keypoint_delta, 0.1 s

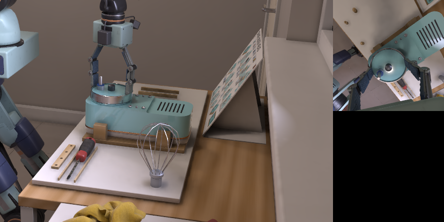R -127 483 1457, 0 100 1, 88 0 -48, 105. Base. Camera 1366, 2 35 93, 100 -6 0

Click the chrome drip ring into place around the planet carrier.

R500507500504500498496500502 B500500500
